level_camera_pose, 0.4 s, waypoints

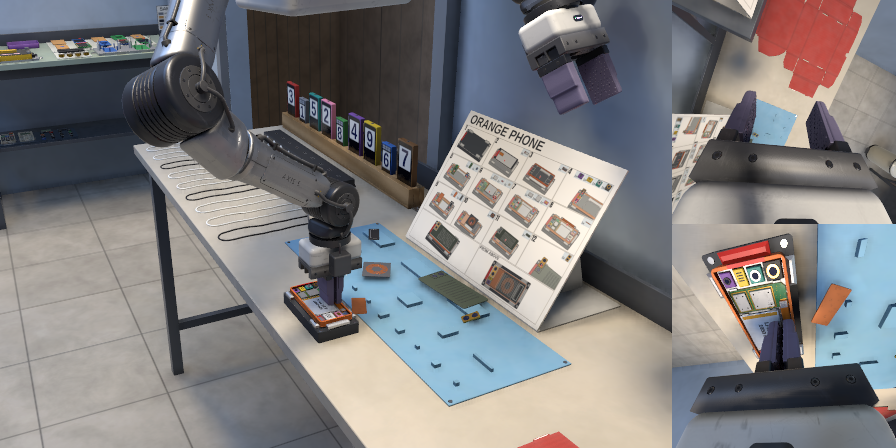R -11 602 1062, 0 100 0, 89 0 45, 4. L 304 204 844, 37 83 -42, -76 1 -65, 63. Base. Camera 645, 0 41 91, 100 0 0
R497651516500600500589500545004 L576551461537583458424501435063 B500500500

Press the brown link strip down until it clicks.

R497651516500600500589500545000
